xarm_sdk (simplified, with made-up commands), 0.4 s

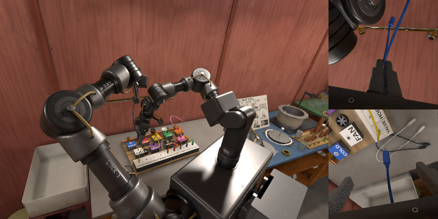R 551 -34 263, 16 24 -96, -83 55 0, 110. L 562 -36 566, 58 -60 -54, 72 70 0, 3. Camera -86 460 922, 58 -63 -51, -70 -71 7
right.set_servo_cartesian([551.4, -33.9, 263.2, -180.0, 16.9, -123.4])
right.set_gripper_position(850)
left.set_servo_cartesian([562.4, -35.8, 565.8, -179.6, 57.2, 134.6])
left.set_gripper_position(23)

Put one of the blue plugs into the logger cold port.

right.set_servo_cartesian([558.7, -24.1, 263.7, -179.8, 17.4, -123.7])
left.set_servo_cartesian([562.0, -36.8, 566.4, -179.6, 57.3, 134.6])
left.set_gripper_position(0)
